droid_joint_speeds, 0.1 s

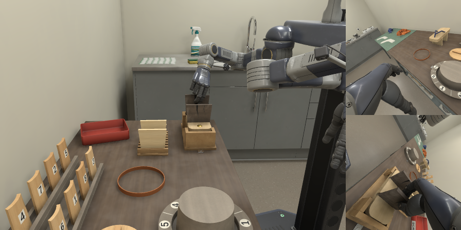R joints 84 75 -78 113 97 -69 -56, 426 -262 144, 33 -9 -94, 26 96 0, 5, tips 15 37 124, 24 57 126, 7 57 125, -10 40 59, -21 40 54. L joints -15 91 64 116 -67 -94 -34, 404 435 250, 22 -14 -97, -57 -82 -1, 96, tips 15 12 123, 21 -106 124, 4 -106 125, -13 -107 122, -28 -104 102. Torso joints 528. Base. Camera 866 823 525, -27 -89 -36, -96 29 0

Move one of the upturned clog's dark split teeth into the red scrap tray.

[-0.03, 0.06, 0.09, -0.01, 0.07, -0.06, 0.04, 1.00, 0.000, 0.000, 0.000, 0.000, 0.000, 0.000, 0.000, 0.000, 0.000, 0.000, 0.000, 0.000, 0.000, 0.000, 0.000, 0.00, 0.00, 0.00, 0.00, 0.00, 0.00, 0.00, 0.00, 0.000, 0.000, 0.000, 0.000, 0.000, 0.000, 0.000, 0.000, 0.000, 0.000, 0.000, 0.000, 0.000, 0.000, 0.000, 0.000, 0.000, 0.000, 0.00]
